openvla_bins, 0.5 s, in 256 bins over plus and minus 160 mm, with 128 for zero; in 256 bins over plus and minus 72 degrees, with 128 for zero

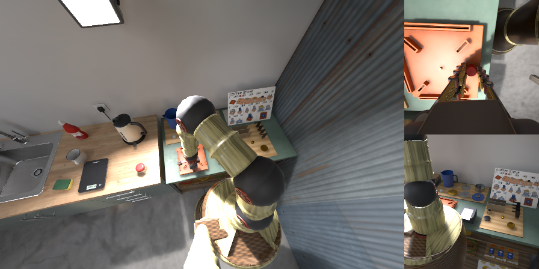R -65 247 999, 0 50 87, 29 83 -48, 28. Base. Camera 1895, 0 -50 -87

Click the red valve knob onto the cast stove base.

128 128 128 128 128 128 77 128 128 128
